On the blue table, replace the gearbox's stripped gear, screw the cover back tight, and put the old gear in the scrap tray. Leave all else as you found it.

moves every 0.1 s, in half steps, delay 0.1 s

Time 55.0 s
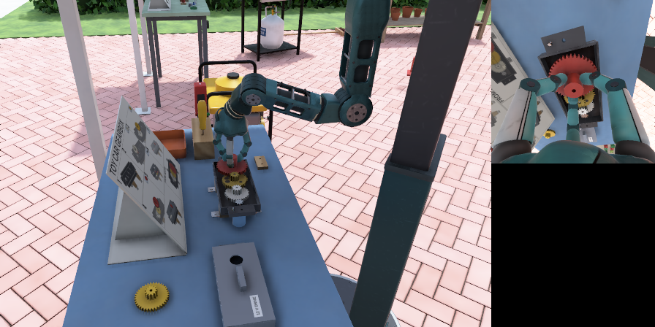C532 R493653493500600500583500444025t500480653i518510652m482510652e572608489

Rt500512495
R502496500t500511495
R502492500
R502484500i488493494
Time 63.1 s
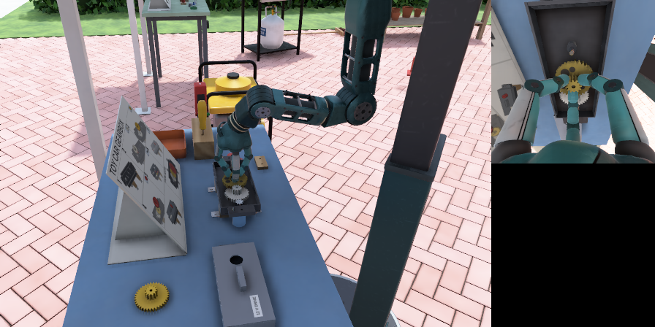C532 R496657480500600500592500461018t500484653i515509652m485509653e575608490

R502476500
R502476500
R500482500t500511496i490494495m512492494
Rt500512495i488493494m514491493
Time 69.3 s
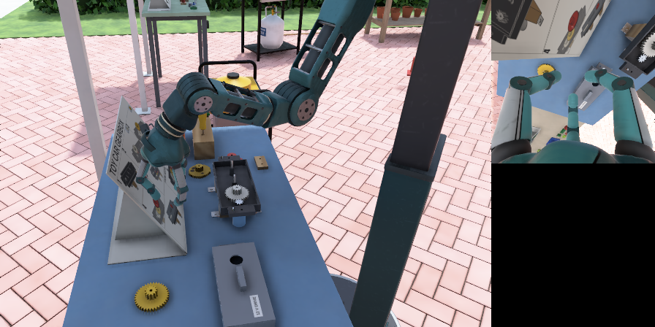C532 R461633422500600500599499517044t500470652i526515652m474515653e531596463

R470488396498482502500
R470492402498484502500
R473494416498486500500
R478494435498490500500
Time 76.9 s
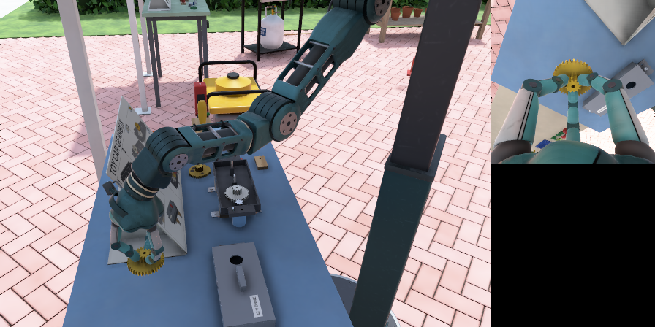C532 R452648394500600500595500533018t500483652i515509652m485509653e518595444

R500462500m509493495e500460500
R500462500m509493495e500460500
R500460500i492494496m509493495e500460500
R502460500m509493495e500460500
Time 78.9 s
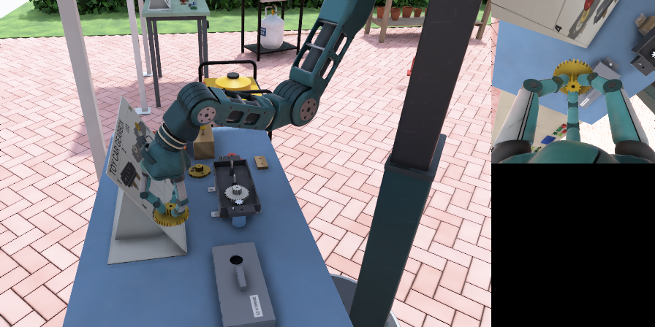C532 R464636418500600499598500520017t500484652i515509652m485509653e531594459

R547520593502520500500i488492493m513490492
R547518595502520498500i488492494m513490493
R549518595500522498500i488492494m513490493
R549518595500524498500i488492494m513490493
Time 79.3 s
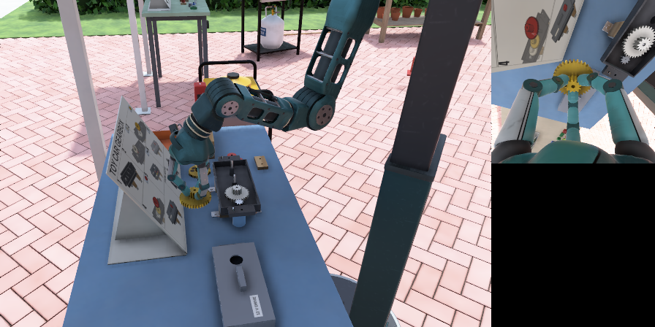C532 R474640436500600499600500507017t500483652i515509652m485509652e544603472

R547518593502524498500t500511494m513490492
R547518591502526500500i488492493m513490492
R547520591502528500500t500510495i489492494m512490493
R547520593502532500500i489492494m512490493
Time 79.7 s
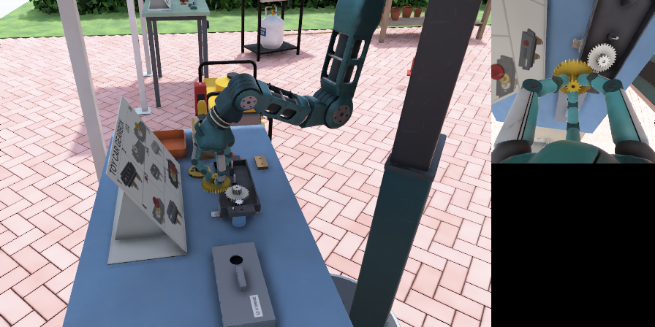C532 R486644460500600499599500485017t500484652i515509652m485509653e558607483

R545516587500532498500i489492494m512490493
R538514572500528498500i489492494m512490493
R527510554502520500500t500511495i488492494m513490493
R514506529502510500500i489492494m512490493
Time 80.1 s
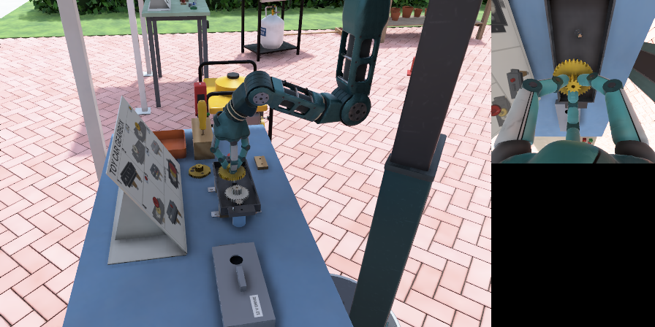C532 R495648477500600499593500463017t500484652i515509652m485509653e571608489

Rt500508497i492494496m509492495
Ri492494496m509492495
R498500500502500500500i492494496m509492495
R500500500i492494496m509492495
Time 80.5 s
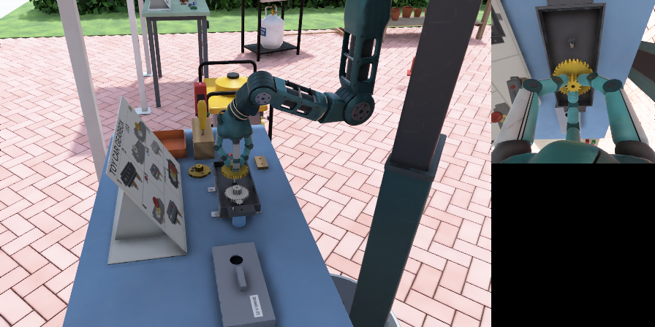C532 R496648479500600499592500461018t500483652i515509652m485509653e573608490

Ri492494496m509492495
Ri492494496m509492495
Ri492494496m509492495
Ri492494496m509492495
Ri492494496m509492495
Ri492494496m509492495
R500508502i492494496m509492495
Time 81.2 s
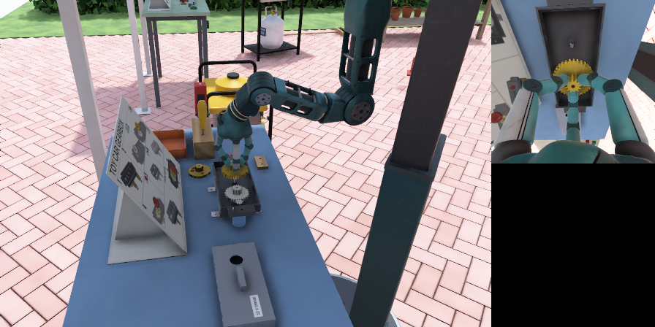C532 R496648479500600500592500461018t500483652i515509652m485509653e573608490

R500514502498500502500i492494496m508492495
R500516502t500509496i492494496m508492495
R500514500i492494496m508492495
R500508500i492494496m509492495
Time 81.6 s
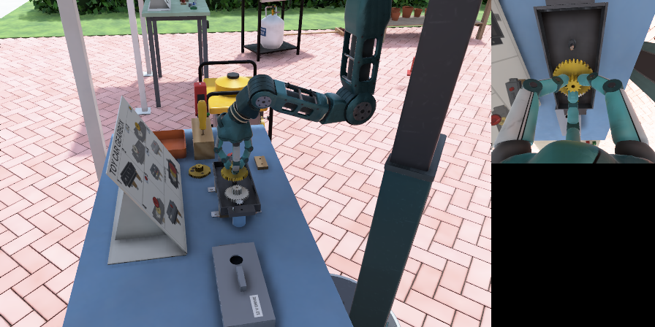C532 R496651480499600499592500461018t500483652i515509652m485509653e575608490

Ri492494496m509492495
Ri492494496m509492495
Ri492494496m509492495
R500504500i492494496m509492495
R500514500i492494496m509492495
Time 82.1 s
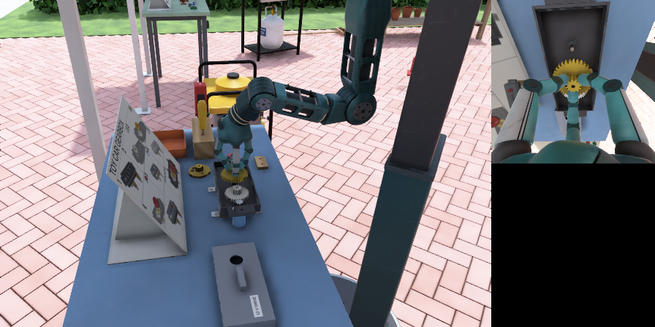C532 R496652480499600499592501461018t500483652i515509652m485509653e575608490

R500524500i493494496m509492495
R500524500i493494496m509492495
R500516500i493494496m509492495
R500508500i492494496m509492495
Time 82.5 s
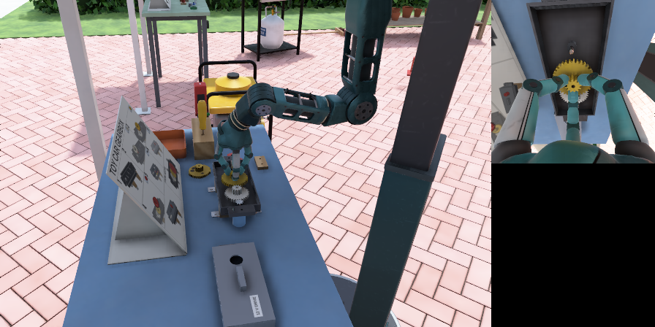C532 R496656480499600499592500461018t500483652i515509652m485509653e575608490

Ri492494496m508492495
Ri493494496m508492495
Ri493494496m509492495
Rt500506497i495496497m506494497
Rt500501499i499499499m501499499
Rt500499500i501500500m499500500
Rt500499500i501501500m499501500
Rt500498500i502501500m498501500
Rt500497500i502501500m498501500
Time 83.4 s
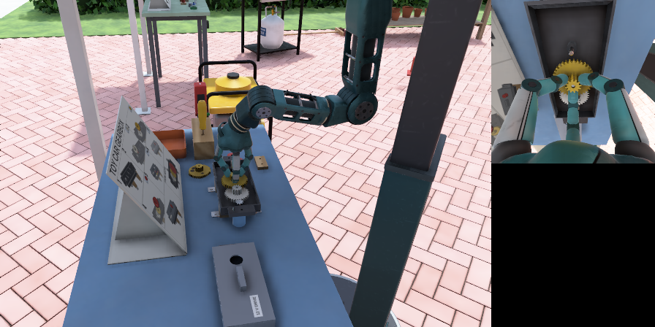C532 R496657480499600499592501461021t500482653i517510652m483510653e576608490

Rt500493500i506503500m494503500
Rt500493500
hold
hold
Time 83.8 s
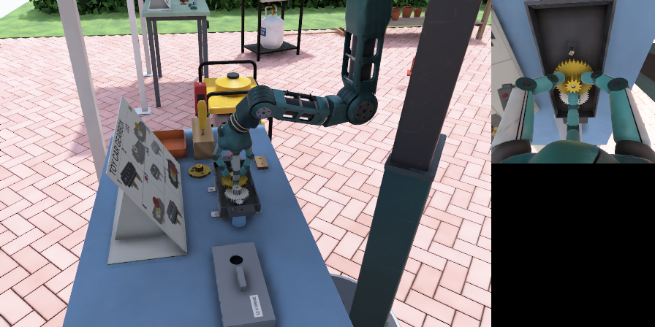C532 R496657480499600499592501461034t500475653i522512652m478512653e576608490

hold
hold
R500482500t500497500i503502500m497502499
R500462506500502500500t500493500i507504500m493504499
R498448530500512500500
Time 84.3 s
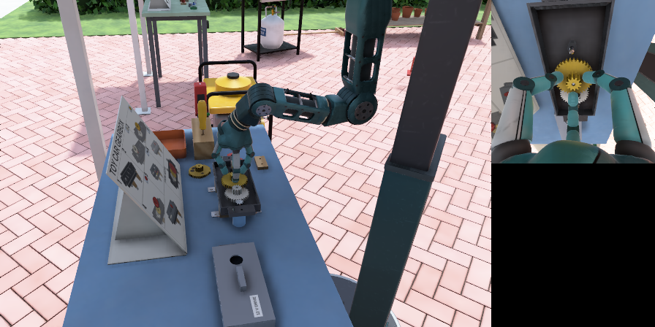C532 R496654480499600499592501461039t500472652i524514652m476514653e576608490

R497446558500524498500
R495462580500532498500
R495484592500536498500
R494500598502536498500
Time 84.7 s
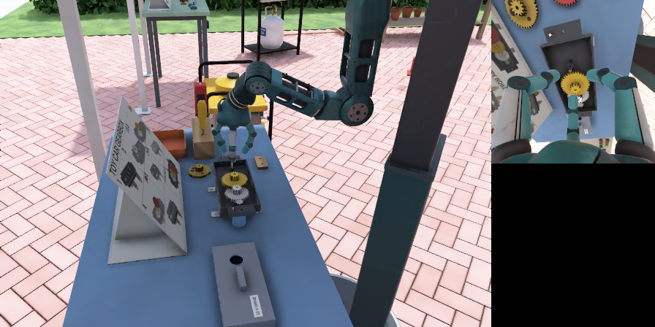C532 R495645491499600499585500447051t500467652i529517652m471517652e573608489

R494510602502536500500
R492528602502536500500
R494548598502534498500
R495566588502528498500
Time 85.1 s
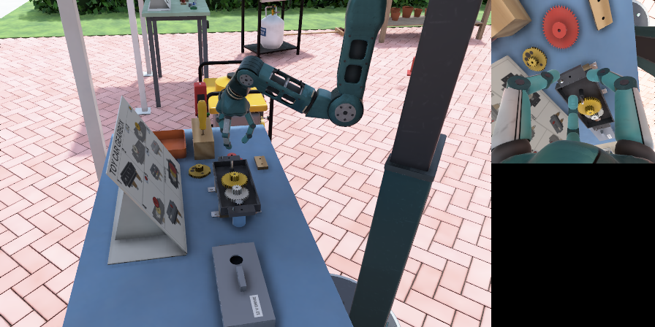C532 R494649516500600498564499424051t500467652i529517652m471517652e568608488

R496574578502524500500
R494568562504518500500
R498556542504512500500
R499534522502506500500
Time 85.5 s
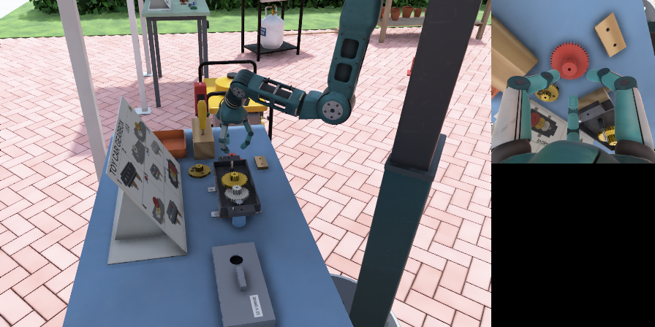C532 R493662530500600499552499415051t500467652i529517652m471517652e563608491

R500514508
R500502502502502502500
R500500500
hold
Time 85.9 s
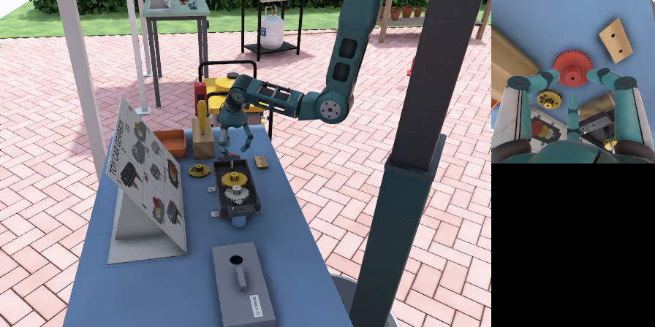C532 R493667533500600500549500413051t500467652i529517652m471517652e562608491

hold
hold
R498518498t500505500i496497500m504498500
R498536498
R498544500t500505500i496497500
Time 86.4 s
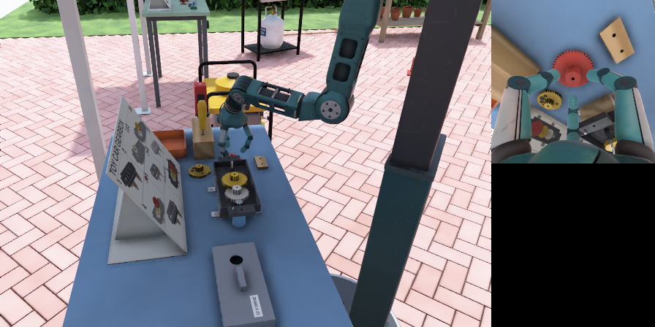C532 R492668533500600500549500413050t500468652i529517652m471517652e562608491

R500540500t500505500i496497500m504498500
R500524500t500505500i496497500m504498500
Rt500505500i496497500
Rt500505500i496497500m504498500
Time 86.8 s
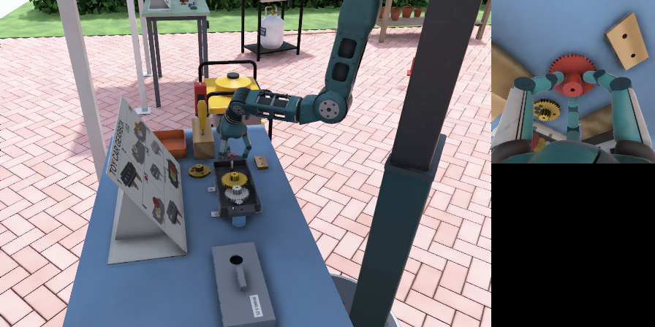C532 R492676533500600500549500413037t500475652i523513653m476514652e561608491

Rt500505500i496497500m504498500
Rt500505500i496497500
Rt500505500i495497500m504498500
Rt500500499i499500500
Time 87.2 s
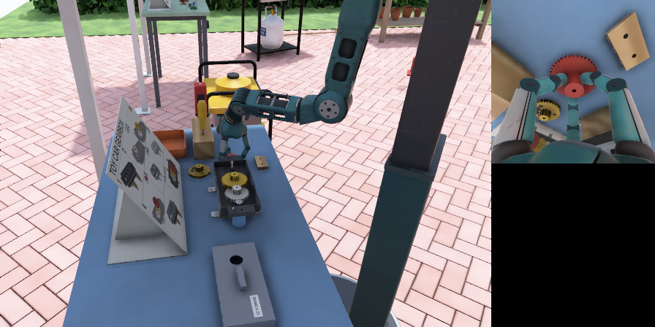C532 R492676533500600500549500413027t500480653i519511653m480511652e561608491

Rt500502499i498499499m501500500
Rt500506497i492496496m505497497
Rt500511496i488493494m510494495
Rt500509497m509495496
hold
R500496500
R500492500m509495496
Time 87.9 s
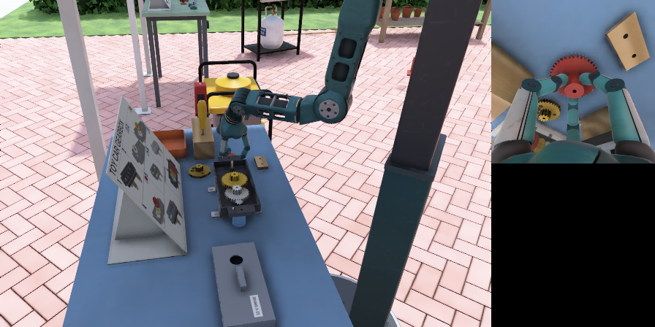C532 R492676533500600500549500413024t500482653i518510652m481511652e561608491

R500484500
R500478500
R500478500
R500482500t500509495i488493494m510494495
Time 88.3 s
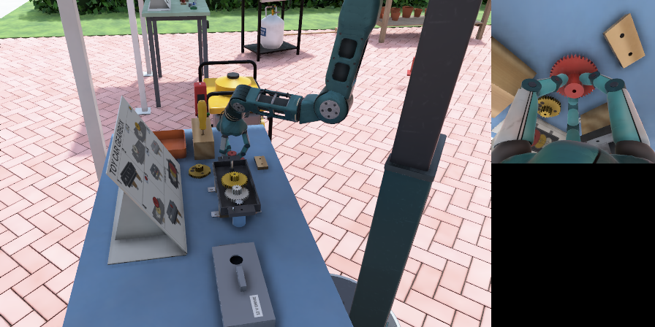C532 R492673533500600500549500413024t500482653i518510652m481511652e561608491

R500490500t500511495i487492493m512493494
Ri485491493m513493494
Rt500511495
hold
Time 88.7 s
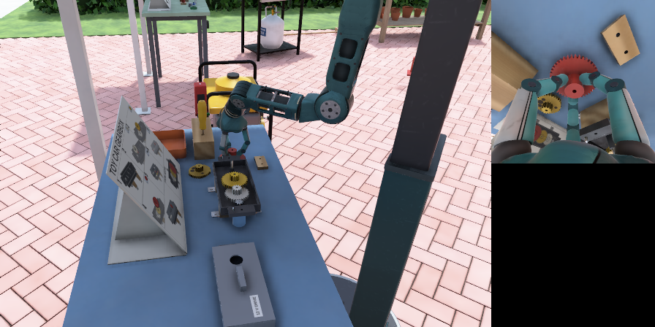C532 R492671533500600500549500413023t500482652i518510652m482511652e561608491

R500494500
R500472500
R500448496500498500500
R501426486500496500500
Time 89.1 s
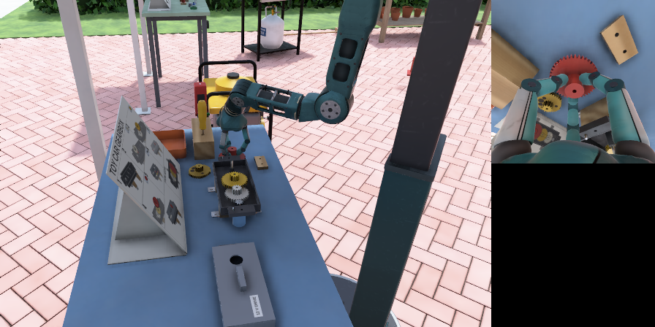C532 R492668533500600500549500413023t500482652i518510653m482511652e562608491

R501412474500492498500
R501414454500486498500
R502426434498480500500
R503448418498474500500
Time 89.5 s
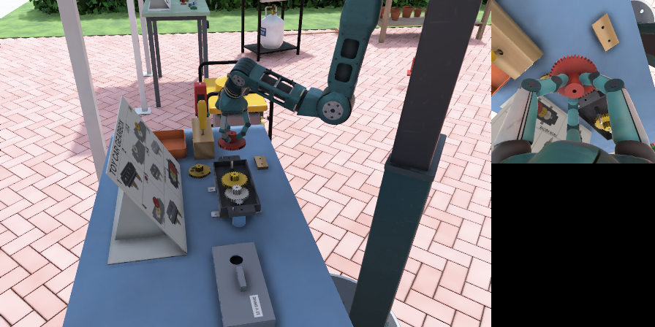C532 R492651527500600501554501416023t500482652i518510653m482511652e563608490

R503468406498468498500
R504488402498466498500
R501500406498466500500
R501508418498470500500
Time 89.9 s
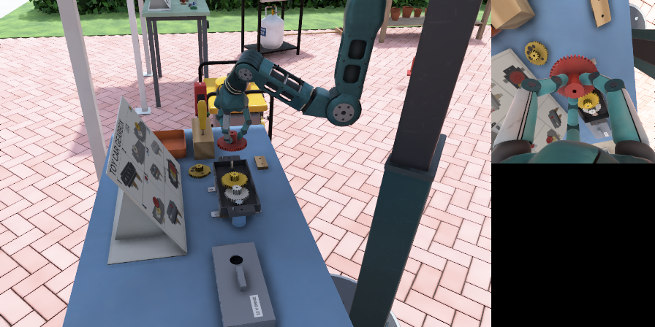C532 R493643507500600500572500430023t500482652i518510653m482511652e567608488

R502512438498476500500
R500510464
R501504488498496500500
hold
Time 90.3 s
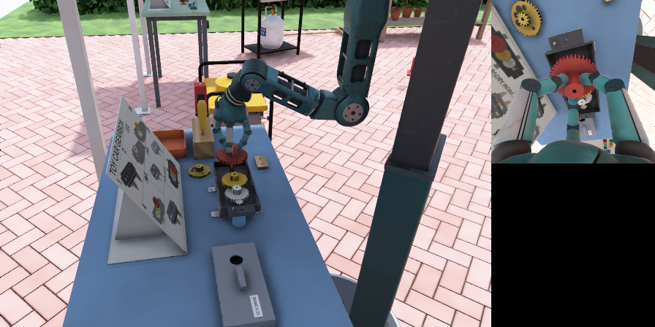C532 R493644494500600500583500444023t500482652i518510653m482511652e570608489

hold
hold
hold
hold
R500506500502500498500
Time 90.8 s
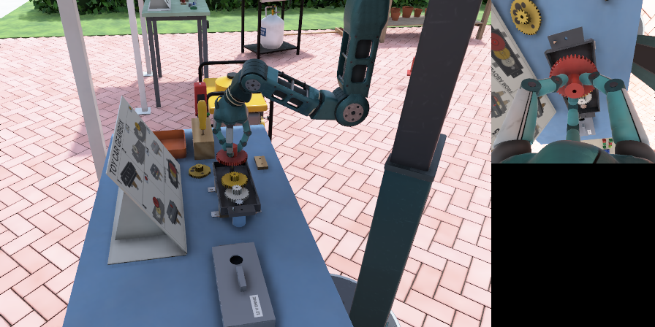C532 R493645494500600499583500444023t500482652i518510653m482511652e570608489

R498512500
R498516500
R500514500
R502508500
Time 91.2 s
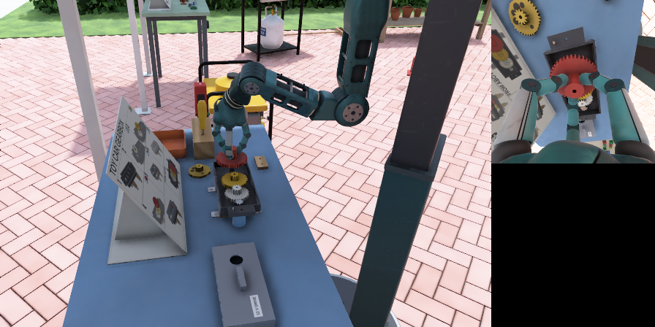C532 R493646494501600500583500444023t500482652i518510653m482511652e570608489

R500502500
hold
hold
R500512500
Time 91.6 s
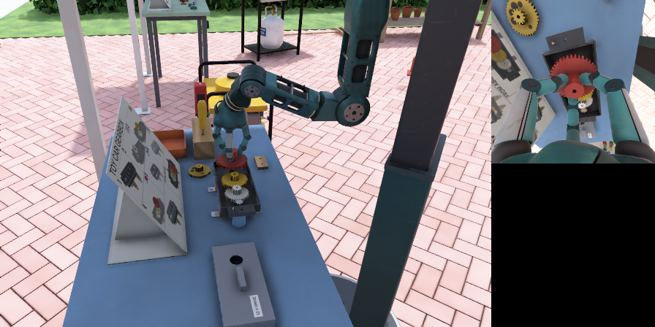C532 R493648494501600500583500444023t500482652i518510653m482511652e571608489

R500524500
R500524500
R500518500
R500510500
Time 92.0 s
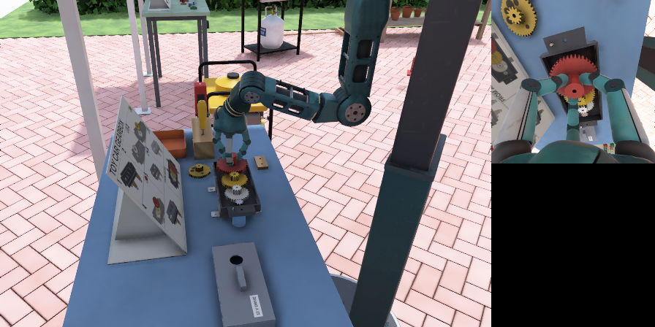C532 R493653494501600500583500444023t500482652i518510653m482511652e572608489

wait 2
R500500500t500508497i489493495m510494496
Rt500503499i496498498m503498499
R500500500500500498500t500499500i501500500m499500500
Rt500499500i501501500m499501500
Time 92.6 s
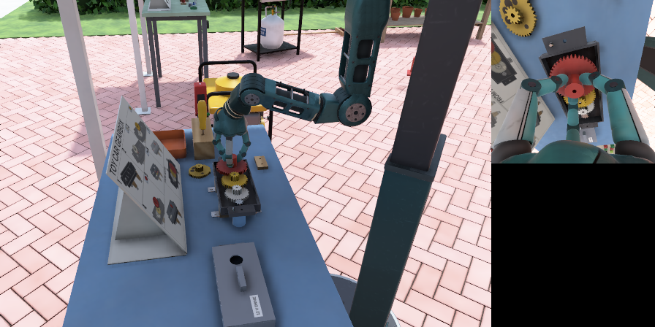C532 R493653494501600500583500444024t500481652i518510653m481511652e572608489

Rt500498500i501501500m498501500
Rt500498500i502501500m498501500
Rt500493500i505503500m495503500
Rt500492500i506503500m494503500
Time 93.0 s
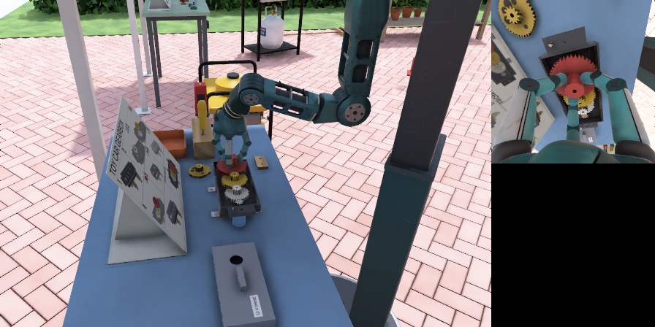C532 R493653494502600500583499444030t500479653i520512653m479512652e571608489

Rm496502500
Rm499501500
hold
Ri500500499
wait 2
R500474500t500497500i503501500m498501500
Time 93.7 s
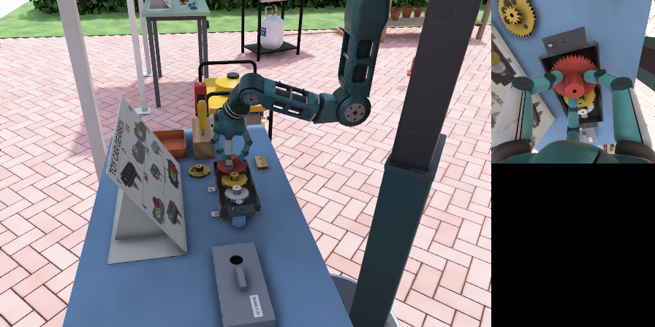C532 R493653494501600500583499444041t500471653i525514652m475515652e571608489

R500448494
R502446466500504500500
R506460436500506500500
R507484414500504500500
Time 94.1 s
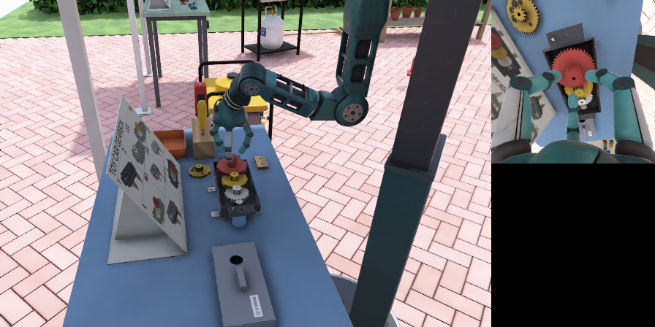C532 R493645491501600500582499443046t500468653i527516652m473516652e569608489

R508508402
R508522398
R508522398
R508524400498502500500
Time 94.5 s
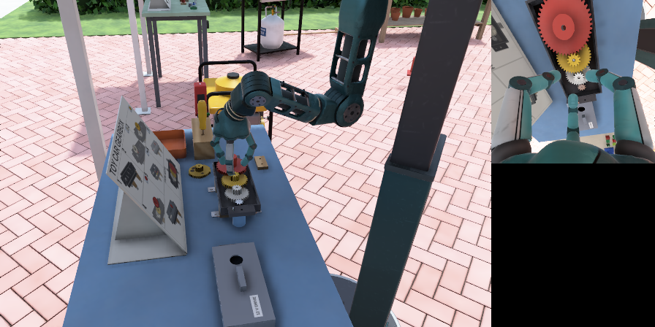C532 R495645470501600501581500442047t500468653i528516652m473516652e565608487

R508526400498504500500
R508526398498506500500
R508528400498506500500
R508530400498508500500
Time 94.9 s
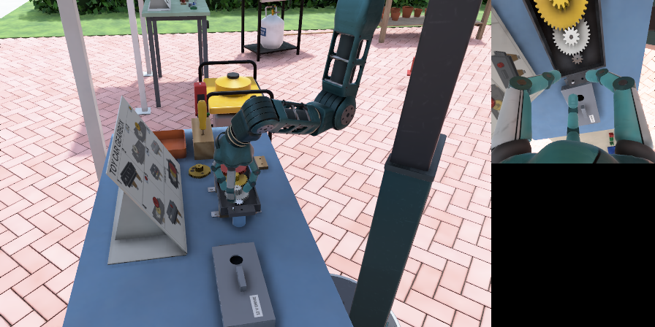C532 R497651448500600501579500439047t500468653i528516652m473516652e558607480

R508530402498510500500
R508530402498512500500
R508532402498514500500
R508534402498516500500
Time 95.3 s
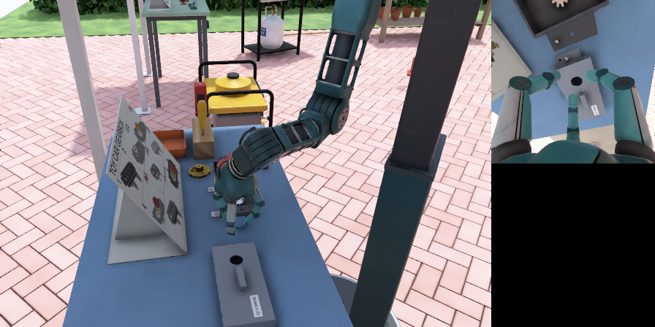C532 R498658426500600501575500433047t500468653i528516652m473516652e551603466

R505532406498518500500
R504526422498516500500
R505520442500512500500
R504512468
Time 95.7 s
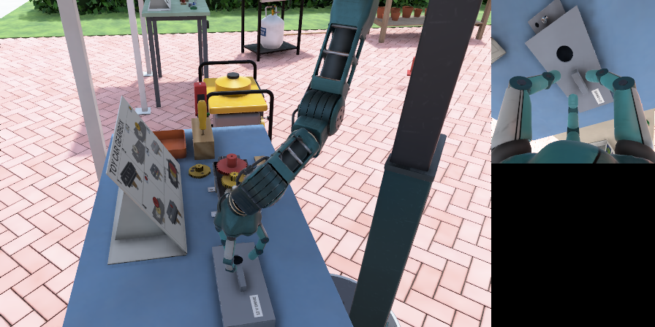C532 R500664406500600500566500425047t500468653i528516652m473516652e544594448

R503504488498502500500
hold
hold
hold
